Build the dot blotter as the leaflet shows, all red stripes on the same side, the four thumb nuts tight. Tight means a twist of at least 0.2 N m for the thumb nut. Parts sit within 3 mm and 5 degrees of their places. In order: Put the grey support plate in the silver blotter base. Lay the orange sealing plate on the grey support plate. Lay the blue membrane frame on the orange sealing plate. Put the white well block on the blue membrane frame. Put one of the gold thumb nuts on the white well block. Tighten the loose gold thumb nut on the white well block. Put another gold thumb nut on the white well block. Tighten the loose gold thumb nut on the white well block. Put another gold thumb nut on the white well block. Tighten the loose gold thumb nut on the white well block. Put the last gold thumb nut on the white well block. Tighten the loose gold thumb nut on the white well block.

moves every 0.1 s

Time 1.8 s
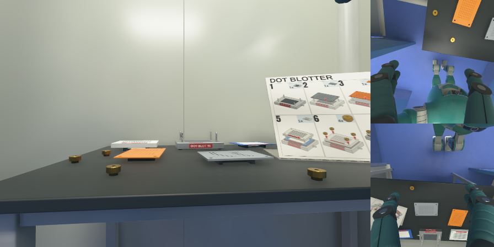C499 R534458295500600500402500480126t500425646i512574647m488574647e602427295 L444444307501600500598499520126t500575645i512426647m488426647e397421260 E488499

hold
B502498497
B508494490
B517488480
B526481471
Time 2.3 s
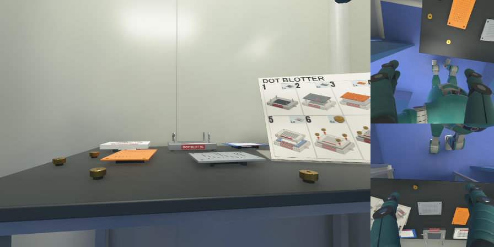C499 R531460299500600501402500482126t500425646i512574647m488574647e598429298 L441446312501600500598499519126t500575645i512426647m488426647e392423263 E488499

B533475462
B538470455
B542466449
B545464446
B547463443
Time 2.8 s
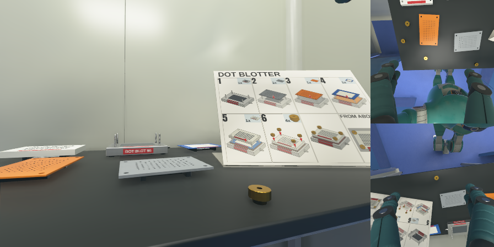C499 R529459297500600500402500480126t500425646i512574647m488574647e598428297 L439445309501600500598499520126t500575645i512426647m488426647e392422262 E488499

B547463443
B546464445
B543465448
B538469454
B533474460
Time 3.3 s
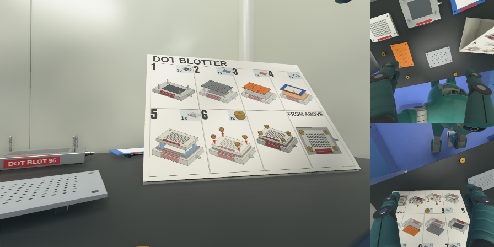C500 R532458298500600500402500482126t500425646i512574647m488574647e598427296 L442444312500600500598500518126t500575645i512426647m488426647e392421261 E488499

B527480468
B520486477
B511492487
hold
hold
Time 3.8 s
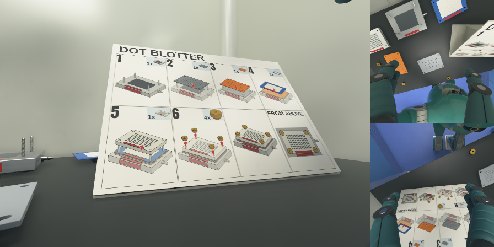C499 R528456295500600500402500482126t500425646i512574647m488574647e597425294 L438442309500600500598500518126t500575645i512426647m488426647e390419262 E488499

hold
hold
hold
hold
hold
hold
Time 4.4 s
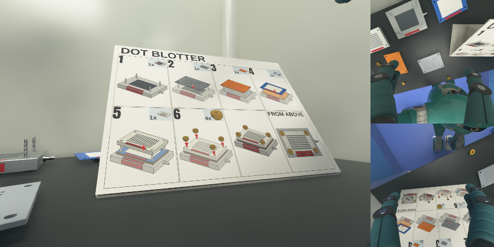C499 R531459298500600500402500480126t500425646i512574647m488574647e600427298 L441444310501600500598499520126t500575645i512426647m488426647e394421263 E488499

hold
E505502
E525512
E556528
E591545
E618559
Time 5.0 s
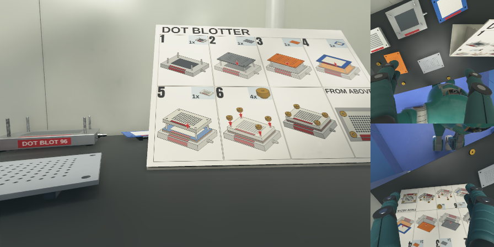C505 R543457288500600500400500499126t500425646i512574647m488574647e611426275 L457443317501600500600499501126t500575645i512426647m488426647e402420280 E499505

E632566
E630565
E613556
E582541
hold
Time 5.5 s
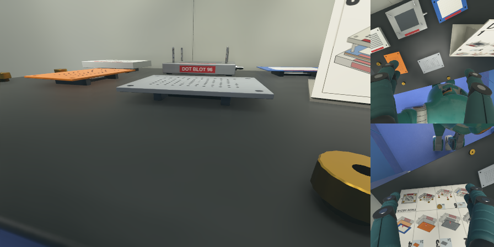C523 R571449252500600500419500559126t500425646i512574647m488574647e617417201 L519435326500600500581499441126t500575645i512426647m488426647e453412329 E538524

hold
hold
hold
hold
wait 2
L498506498500494500500
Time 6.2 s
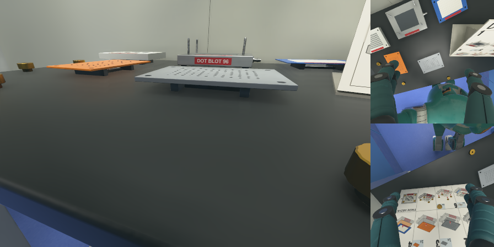C525 R577451247500600500424500564126t500425646i512574647m488574647e620420193 L531437325500600500577499436126t500575645i512426647m488426647e465414333 E540525

L496513496500487500500
L492524493500477500500
L489535489500466500500
L486545485500456500500e475508504
L484552483500449500500e474508503
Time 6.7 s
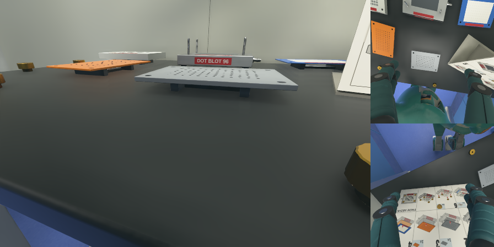C525 R577451247500600500424500564126t500425646i512574647m488574647e620420193 L525455319500600500600500491126t500575645i512426647m488426647e456417335 E540525

L483554482500446500500e476509503
L483555482499445500500
L483553483499447499500
L483551484500449499500e488517507
L485546485500454500500e494520510
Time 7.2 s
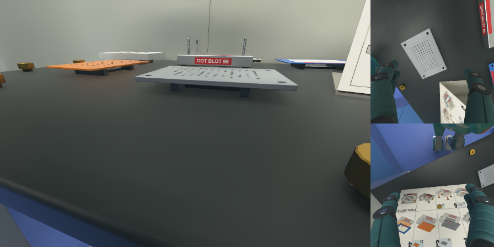C525 R577451247500600500424500564126t500425646i512574647m488574647e620420193 L517482311500600500569500572126t500575645i512426647m488426647e446424337 E540525

L488540487500459500500e498519510
L491528491500470500500e499514507
L494518494499481500500e499507503
L497509497499490500500
hold
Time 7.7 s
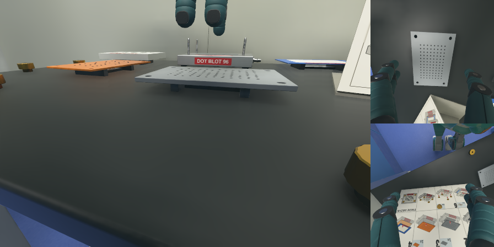C525 R577451247500600500424500564126t500425646i512574647m488574647e620420193 L512496306500600499527501596126t500575645i512426647m488426647e445430340 E540525

hold
L500505500t500497500i500503500m500503500
L499511499t500497501i500502501m500502501
L497519499500500499500t500493503i500505502m500505502
L497524499t500499500i500501500m500501500
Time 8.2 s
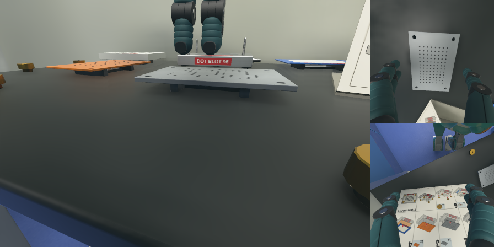C525 R577451247500600500424500564126t500425646i512574647m488574647e620420193 L511502306500600499527500596125t500571647i512429648m488429648e445432341 E540525

L498521499t500496501i500504501m500504501
L499517499t500494501i500506501m500506501e504494498
L500513499t500502499i500498499m500498499e505478491
L500508499t500499500i500501500m500501500e505474488
L500505500t500504498i500497498m500497498e503479490
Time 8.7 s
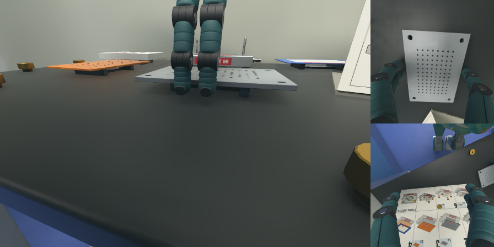C525 R577451247500600500424500564126t500425646i512574647m488574647e620420193 L511509305500600500527500596120t500569647i512432648m488432648e448427339 E540525

Le502489494
Li500498499m500498499
hold
Lt500494500i500506500m500506500
Lt500487500i500512500m500512500
Li500512500m500512500
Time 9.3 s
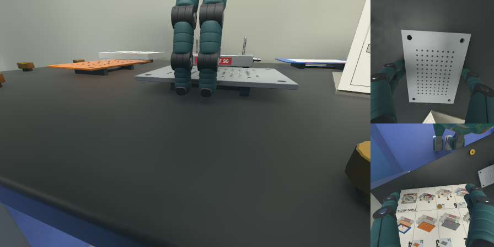C525 R577451247500600500424500564126t500425646i512574647m488574647e620420193 L511509306501600500527500596112t500565646i512436647m488436647e448424337 E540525

Lt500497500i500502500m500502500
Lt500500501i500501501m500500501
Lt500495502i500504501m500503501
Lt500492502i500507502m500507502
hold
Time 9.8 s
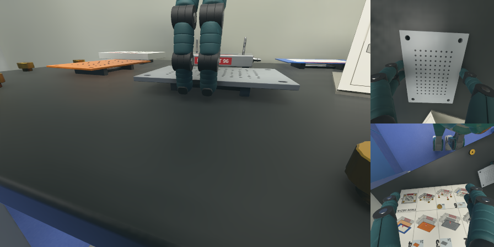C525 R577451247500600500424500564126t500425646i512574647m488574647e620420193 L511509306501600500527500596107t500563646i512439647m488439647e448424337 E540525

Lt500490501i500509501m500509501
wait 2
L500498500i500507501m500507501
L499495500e497503501
L500490500e494506503
L500486501e493506502
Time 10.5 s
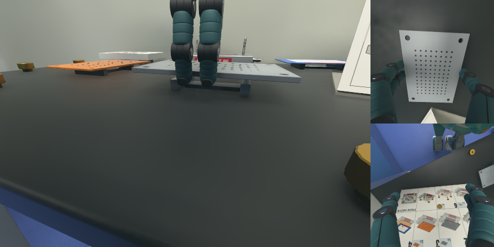C525 R577451247500600500424500564126t500425646i512574647m488574647e620420193 L511507306501600500527500596106t500562646i512440647m488440647e447425338 E540525

L500481503e491505501
L501477507e490506501
L503476517500501500500e489510502
L504477527e490512502
L506478538500501500500e490515504
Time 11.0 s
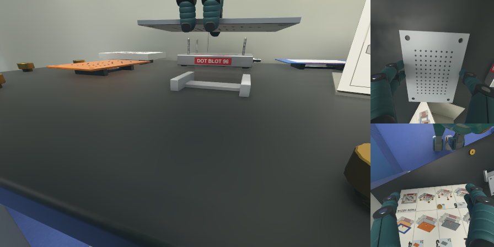C525 R577451247500600500424500564126t500425646i512574647m488574647e620420193 L512496313501600499528500596106t500562646i512440647m488440647e441429339 E540525

L508480547501501500500
L509483554501502501500
L509486557
L510490558501501500500
L510492557501502500500
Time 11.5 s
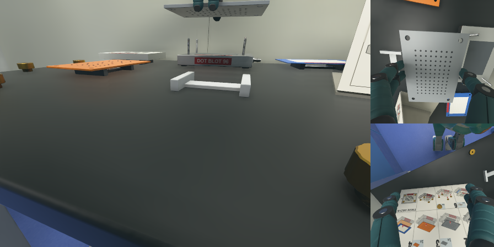C525 R577451247500600500424500564126t500425646i512574647m488574647e620420193 L517487344501600500531500595106t500562646i512440647m488440647e441434340 E540525

L509495550e513499503
L508497541
L507498529502501500500
L504500518
L502500508
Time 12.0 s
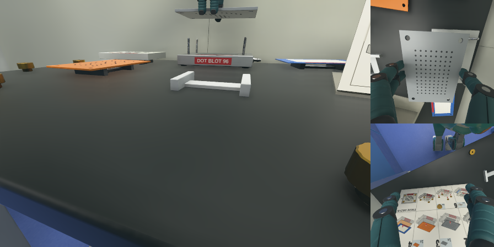C525 R577451247500600500424500564126t500425646i512574647m488574647e620420193 L520486361500600500532500595106t500562646i512440647m488440647e447434342 E540525

L501499503
hold
hold
L501502504
L502505509
L504509515500500499500
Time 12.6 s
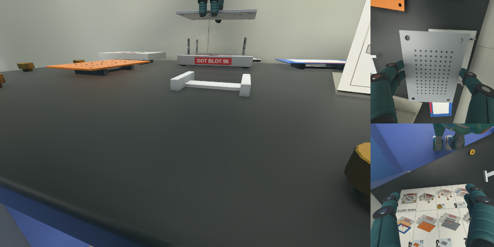C525 R577451247500600500424500564126t500425646i512574647m488574647e620420193 L521487364500600501533499595106t500562646i512440647m488440647e449434342 E540525

L506511520
L507512523499499499500
L506512523499499499500
L505510518
L503506512
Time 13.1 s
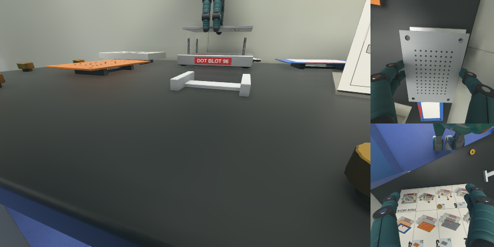C525 R577451247500600500424500564126t500425646i512574647m488574647e620420193 L524492374502600500532500595106t500562646i512440647m488440647e454438344 E540525

L502502505501500499500
hold
hold
L498498496
L497495491
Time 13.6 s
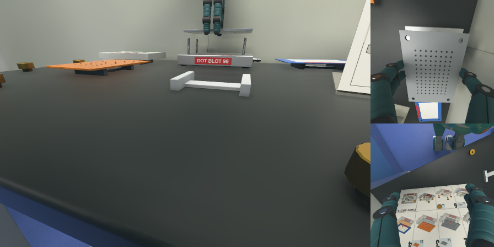C525 R577451247500600500424500564126t500425646i512574647m488574647e620420193 L524493376503600500532499595106t500562646i512440647m488440647e454438345 E540525

L495491485
L493488479
L493487476499500501500e488492495
L493487477e490492495
L495490482
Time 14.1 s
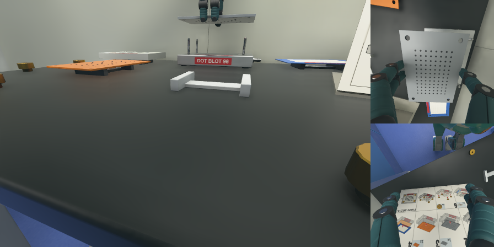C525 R577451247500600500424500564126t500425646i512574647m488574647e620420193 L521487365502600500532499595106t500562646i512440647m488440647e448435342 E540525

L496494488
L498496494
hold
hold
hold
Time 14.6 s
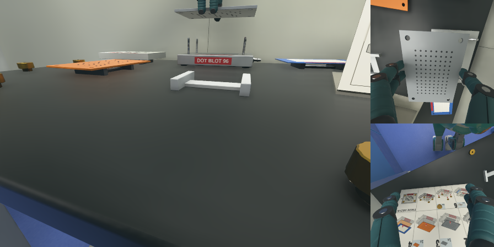C525 R577451247500600500424500564126t500425646i512574647m488574647e620420193 L520485361502600500532500595106t500562646i512440647m488440647e446434342 E540525

L502502504
L503504510
L506508517
L508510522501500500500
L508511525501500501500
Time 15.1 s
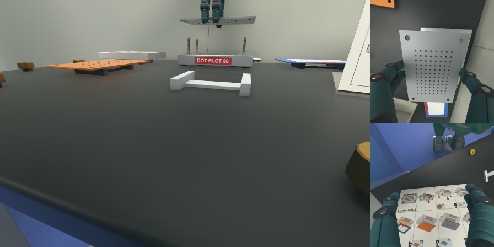C525 R577451247500600500424500564126t500425646i512574647m488574647e620420193 L522488368502600500532500595106t500562646i512440647m488440647e450435343 E540525

L507510524
L506508519
L504505512
L502502506
hold
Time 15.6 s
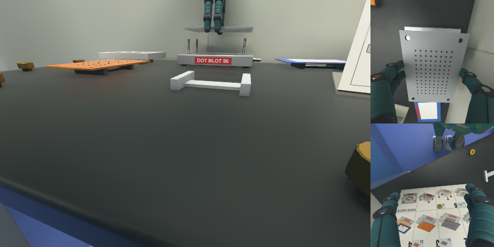C525 R577451247500600500424500564126t500425646i512574647m488574647e620420193 L525492377501600500532500595106t500562646i512440647m488440647e456438345 E540525

L500500500501500500500
hold
hold
L499498496
L497495490
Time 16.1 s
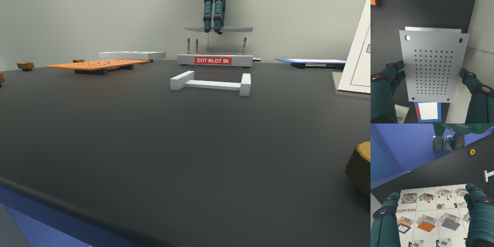C525 R577451247500600500424500564126t500425646i512574647m488574647e620420193 L525492376501600501532499595106t500562646i512440647m488440647e456437345 E540525

L495492483
L493489478499500499500
L491489475e484492495
L491489476
L494491481
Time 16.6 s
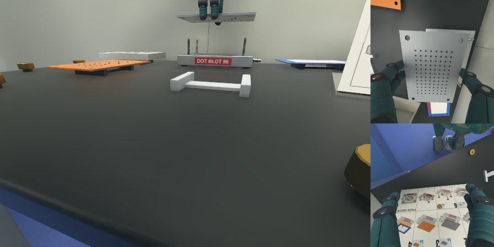C525 R577451247500600500424500564126t500425646i512574647m488574647e620420193 L521487364502600501532499595106t500562646i512440647m488440647e448435342 E540525

L496494488
L498497494
hold
hold
hold
L502503506
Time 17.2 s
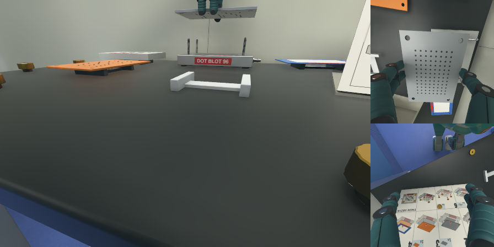C525 R577451247500600500424500564126t500425646i512574647m488574647e620420193 L520486361501600500532499595106t500562646i512440647m488440647e447434342 E540525

L504507514
L507511522500500499500
L508513527
L507511524
L506508519
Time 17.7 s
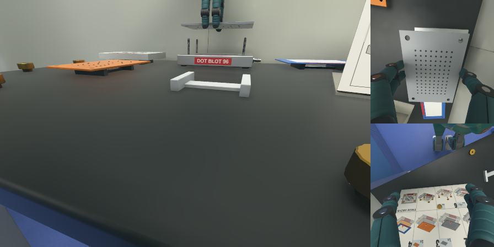C525 R577451247500600500424500564126t500425646i512574647m488574647e620420193 L523491373502600500532500595106t500562646i512440647m488440647e452437344 E540525

L504504510
hold
hold
hold
hold
L500501500
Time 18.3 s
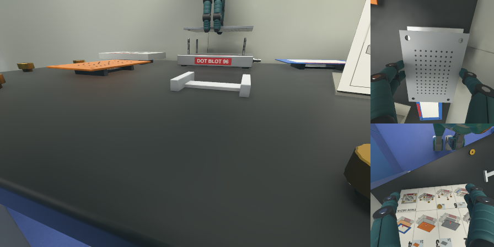C525 R577451247500600500424500564126t500425646i512574647m488574647e620420193 L524492375502600500532499595106t500562646i512440647m488440647e454437344 E540525

L500502501
L499503502499500500500
L500504502
L500505502
L500505502
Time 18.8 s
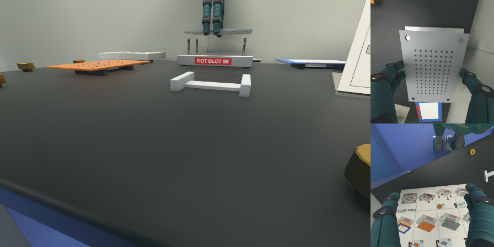C525 R577451247500600500424500564126t500425646i512574647m488574647e620420193 L524494376502600499532500595106t500562646i512440647m488440647e455438345 E540525

L500504502500499500500
L500504501
L500505500
L500505500
L500505500
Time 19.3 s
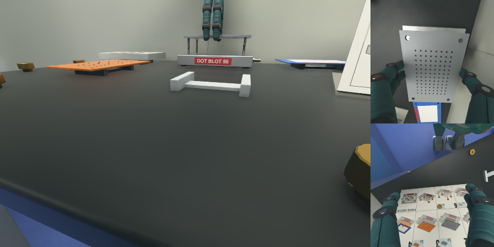C525 R577451247500600500424500564126t500425646i512574647m488574647e620420193 L524497376502600499531500595106t500562646i512440647m488440647e455439345 E540525

L500505500
L500506500
L500505500
L500505500
L500505500
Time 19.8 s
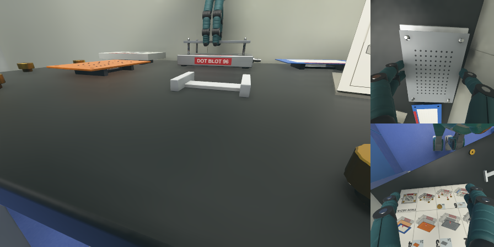C525 R577451247500600500424500564126t500425646i512574647m488574647e620420193 L524500376502600499531500595106t500562646i512440647m488440647e454440345 E540525

L500505500
L500505500
L500505500
L500505500
L500505500
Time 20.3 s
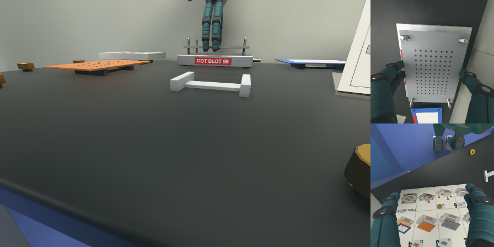C525 R577451247500600500424500564126t500425646i512574647m488574647e620420193 L524503377502600499531500595106t500562646i512440647m488440647e454441346 E540525

L500505500
L500504500
L500502500t500492501i500506501m500505501
L500501500t500497500i500502500m500502500
Lt500501500i500499500m500499500
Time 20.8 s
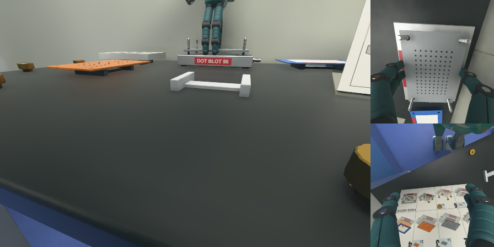C525 R577451247500600500424500564126t500425646i512574647m488574647e620420193 L524505377502600499531500595106t500563646i512439647m488439647e454442346 E540525

Lt500502500i500498500m500498500
Lt500503500i500497500m500497500
Lt500504500i500496500m500496500
Li500496500
Li500496500
Lt500501500i500499500
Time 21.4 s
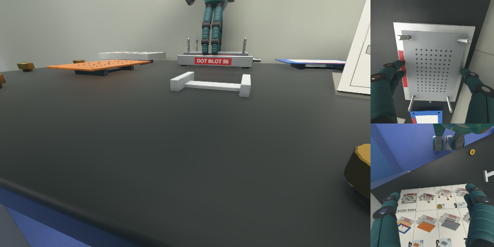C525 R577451247500600500424500564126t500425646i512574647m488574647e620420193 L524505377502600499531500595118t500568646i512433647m488434647e454442346 E540525

hold
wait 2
L500498500t500503500i500497500m500496500e501496499
L500494500t500507500i500493500m500493500
L500489500t500506500m500493500
L500485500
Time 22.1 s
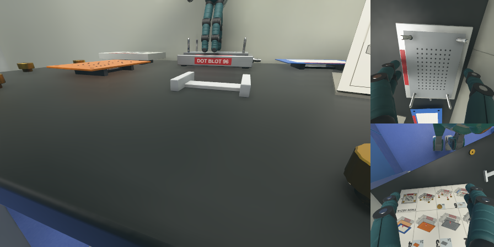C525 R577451247500600500424500564126t500425646i512574647m488574647e620420193 L524502376502600499531500595126t500575646i512427647m488427647e454440346 E540525

L499481499500499500500i500499500
L496479497500497500500
L489480492500491501500
L481483487499485501500
L470489480499477500500
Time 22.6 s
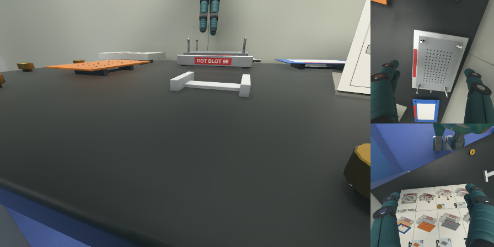C525 R577451247500600500424500564126t500425646i512574647m488574647e620420193 L519492373502600499519500598126t500575646i512426647m488426647e449437344 E540525

L460494473500471500500
L454498469500467501500
L450501467499464501500
L448503466499463501500
L447505466499463501500
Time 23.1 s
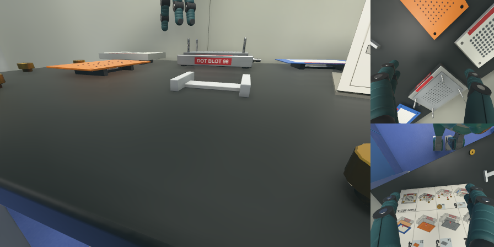C525 R577451247500600500424500564126t500425646i512574647m488574647e620420193 L495491357502600500458500591126t500575646i512426647m488426647e422441335 E540525

L447506467499463501500
L449507469499464501500
L454507472499468501500
L462507477499474501500e469519470
L474506484499481501500
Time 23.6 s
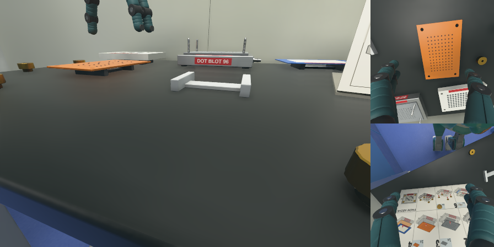C525 R577451247500600500424500564126t500425646i512574647m488574647e620420193 L471494342501600500416500554126t500575646i512426647m488426647e399451317 E540525

L484505490499488501500
L493503495499495500500
hold
hold
L500500500500500501500
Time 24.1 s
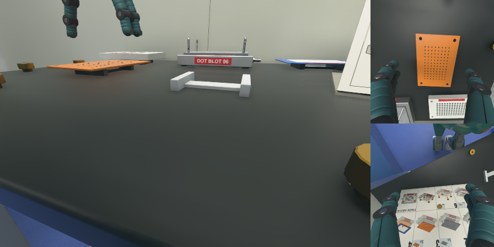C525 R577451247500600500424500564126t500425646i512574647m488574647e620420193 L465496338501600500408501540126t500575646i512426647m488426647e396453313 E540525

L500500500
hold
Lt500496500i500504500m500504500
L499505501t500497501i500503501m500503501
L498511501t500497500i500503500m500502500
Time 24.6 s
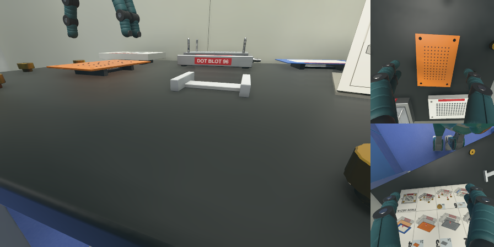C525 R577451247500600500424500564126t500425646i512574647m488574647e620420193 L465496338500600500408500540126t500573646i512428647m488428647e396453313 E540525

L496519501500499499500t500498501i500502501m500501501
L496525501t500494502i500505501m500504501
L497525500t500501500i500500499m500499500e496503494
L498521500t500497501i500502501m500502501e498504497
L499514501t500502498i500497499m500499499
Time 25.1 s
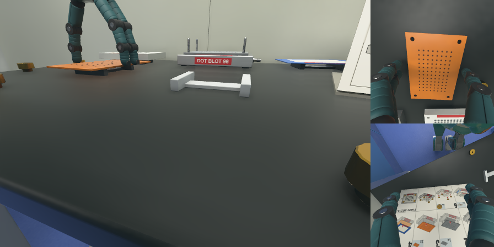C525 R577451247500600500424500564126t500425646i512574647m488574647e620420193 L463507338500600500408501539122t500570647i512432647m488430648e394454310 E540525

L500507501t500499500i500501500m500501500
L500503500t500496501i500505501m500504501
Lt500502499i500499499m500499499
hold
Lt500500498i500501499m500500498
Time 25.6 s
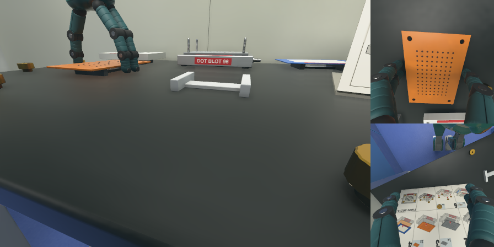C525 R577451247500600500424500564126t500425646i512574647m488574647e620420193 L463510339501600500408501539121t500570646i512432647m488431648e394454310 E540525

Lt500489499i500511499m500509499
Lt500488500i500512500m500511500
Lt500489500i500510500m500511500
Lt500502501i500501501m500499500
Lt500498502i500504502m500501501
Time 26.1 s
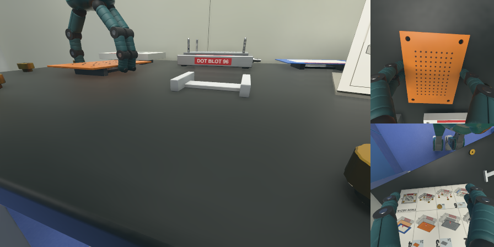C525 R577451247500600500424500564126t500425646i512574647m488574647e620420193 L463510339501600500408501539107t500563645i512440646m488439647e394454310 E540525

Lt500493503i500507502m500504502
Lt500490502m500507501
Lt500489501i500509501m500508501
hold
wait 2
L500497500
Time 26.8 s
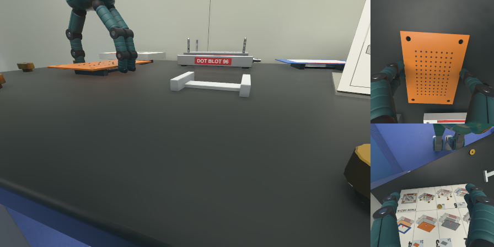C525 R577451247500600500424500564126t500425646i512574647m488574647e620420193 L463510339501600500408501539106t500563646i512440647m488440647e394454310 E540525

L500494500
L500490500
L501485500500501500500
L503480502500503500500
L507477504500507500500
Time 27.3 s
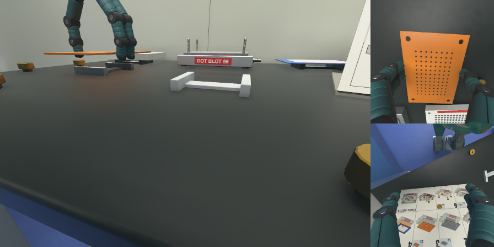C525 R577451247500600500424500564126t500425646i512574647m488574647e620420193 L464505339501600500408501540105t500563646i512440647m488440647e394454311 E540525

L515475509500513500500
L524474514500520500500
L535476520500526501500
L543479525500530500500
L548483529500533500500
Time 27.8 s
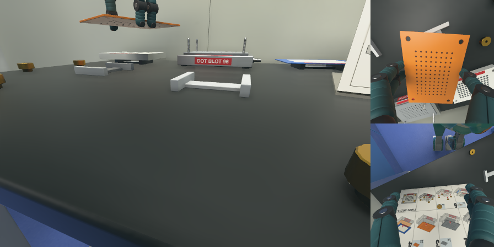C525 R577451247500600500424500564126t500425646i512574647m488574647e620420193 L479491348500600499432501573105t500563646i512440647m488440647e408446325 E540525

L551487531501534500500
L552493532501534500500e549483527
L551498533501534500500e551486523
L549504533501534500500e551490519
L547511532500533499500
